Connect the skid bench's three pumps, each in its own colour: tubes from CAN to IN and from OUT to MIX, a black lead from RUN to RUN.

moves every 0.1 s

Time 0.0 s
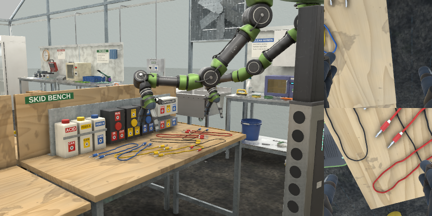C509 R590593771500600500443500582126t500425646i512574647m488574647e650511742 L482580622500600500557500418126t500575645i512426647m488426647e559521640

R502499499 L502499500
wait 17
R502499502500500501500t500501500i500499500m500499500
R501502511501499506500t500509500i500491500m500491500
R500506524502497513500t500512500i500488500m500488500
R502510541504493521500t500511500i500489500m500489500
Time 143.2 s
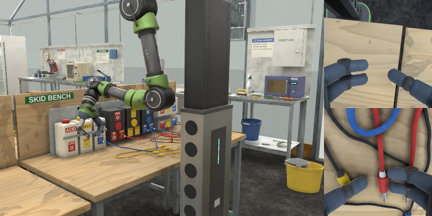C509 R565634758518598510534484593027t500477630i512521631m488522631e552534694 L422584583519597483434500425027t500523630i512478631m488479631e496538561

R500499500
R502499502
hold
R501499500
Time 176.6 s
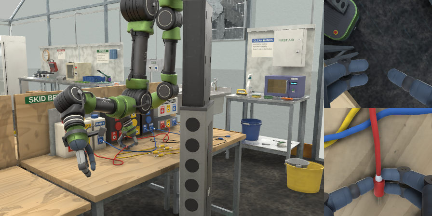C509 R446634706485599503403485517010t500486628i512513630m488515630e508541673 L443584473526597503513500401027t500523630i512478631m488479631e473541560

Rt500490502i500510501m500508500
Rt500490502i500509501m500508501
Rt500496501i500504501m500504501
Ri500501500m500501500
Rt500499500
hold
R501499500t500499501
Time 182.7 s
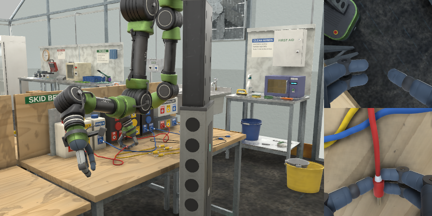C509 R446635706485599503403484518008t500487628i512510630m488513630e508541673 L443584473526597503513500401027t500523630i512478631m488479631e473541560

hold
Rt500512492i500491495m500489494
Rt500504496i500499497m500496497
Rt500494500i500508500m500505499
Rt500491502i500511501m500508501
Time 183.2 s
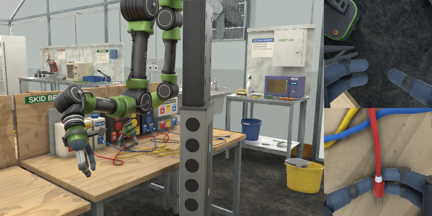C509 R446635706485599503403484518013t500484627i512514629m488515630e508541673 L443584473526597503513500401027t500523630i512478631m488479631e473541560

Rt500490502i500511502m500509501
Ri500506501m500506501
Rt500496501m500502500
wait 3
R501497500
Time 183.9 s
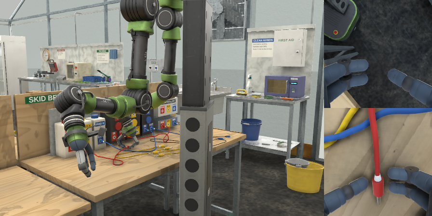C509 R445634706485599503403484518027t500478629i512522631m488522631e508541673 L443584473526597503513500401027t500523630i512478631m488479631e473541560

R501490500500500501500t500498502
R501479500501500502500t500499501
R501469501501500503500t500501500
R502465500502500503500
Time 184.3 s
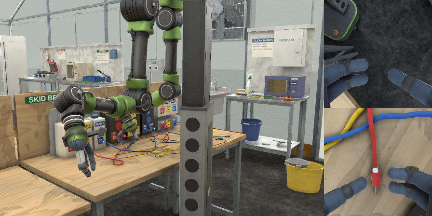C509 R445627706483598504403482518028t500476630i512522631m488522631e511542672 L443584473526597503513500401027t500523630i512478631m488479631e473541560

R501465500
R501471500501500502500
R500478500
R501486500
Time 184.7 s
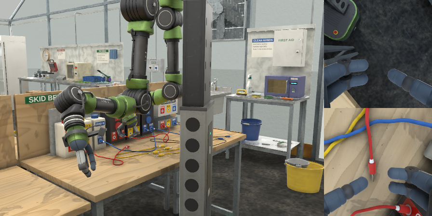C509 R446617706481598506404480518028t500477630i512522631m488522631e515541670 L443584473526597503513500401027t500523630i512478631m488479631e473541560

hold
R501497501
hold
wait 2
R501507500500501500500
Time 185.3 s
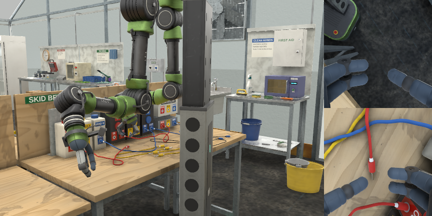C509 R446616706480598506404480518028t500477630i512522631m488522631e516541670 L443584473526597503513500401027t500523630i512478631m488479631e473541560

R501515500499502499500
R501525500499502497500
R501530501498502496500
R501529501
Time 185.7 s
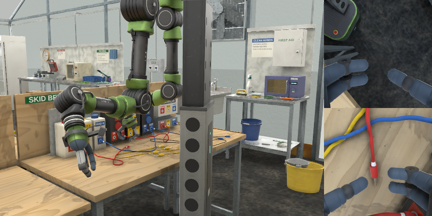C509 R446623706484599505404483520028t500477630i512522631m488522631e513541671 L443584473526597503513500401027t500523630i512478631m488479631e473541560

R501525501
R501518500
R501511500
R501505500
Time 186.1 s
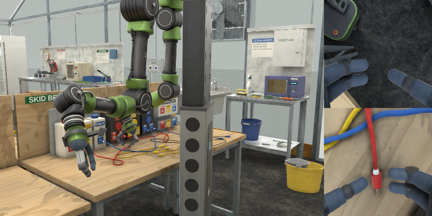C509 R446631707485599504404484521028t500477630i512522631m488522631e509542673 L443584473526597503513500401027t500523630i512478631m488479631e473541560

hold
hold
R501500500
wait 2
R501502500
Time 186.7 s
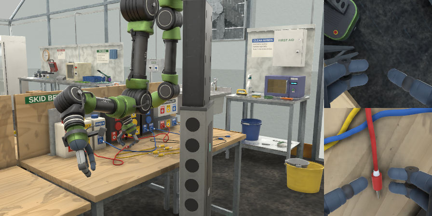C509 R446631706485599504404484521028t500477630i512522631m488522631e509542673 L443584473526597503513500401027t500523630i512478631m488479631e473541560

R502504500
R501506500
R501506500
R501505500
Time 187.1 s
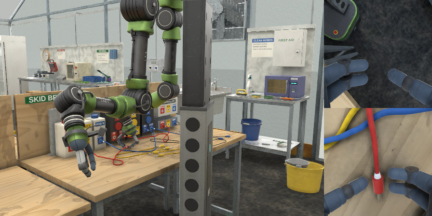C509 R446633706485599504404484521028t500477630i512522631m488522631e509542673 L443584473526597503513500401027t500523630i512478631m488479631e473541560

R501505500
R501505500
R501505500
R501499500
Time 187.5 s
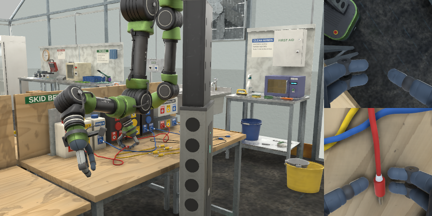C509 R446635706485599504404484521026t500478629i512522631m488522631e508541673 L443584473526597503513500401027t500523630i512478631m488479631e473541560

hold
Rt500499501
hold
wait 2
R501501501t500505500i500495500m500495500
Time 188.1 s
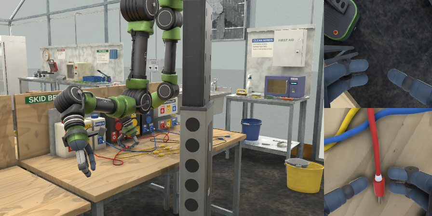C509 R446634706485599504404484521027t500477630i512522631m488522631e508542673 L443584473526597503513500401027t500523630i512478631m488479631e473541560

R500501501
R500501501t500505500i500495500m500495500
R500501500t500505500i500495500m500495500
Rt500505500i500495500m500495500
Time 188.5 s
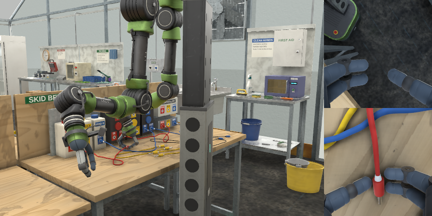C509 R446634706485599504404484521016t500483629i512516631m488516631e508541673 L443584473526597503513500401027t500523630i512478631m488479631e473541560

Rt500505500i500495500m500495500
Rt500499500i500495500m500500499
Rt500499500i500495500
Rt500503498i500498499m500497498
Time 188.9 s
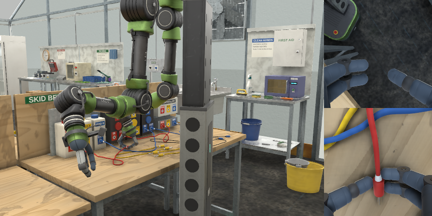C509 R446635706485599504404484521012t500485630i512511631m488515631e508541673 L443584473526597503513500401027t500523630i512478631m488479631e473541560

Rt500511494i500495496m500492496
Rt500516490i500491493m500487494
Rt500517489i500489493m500487494
Rt500515490
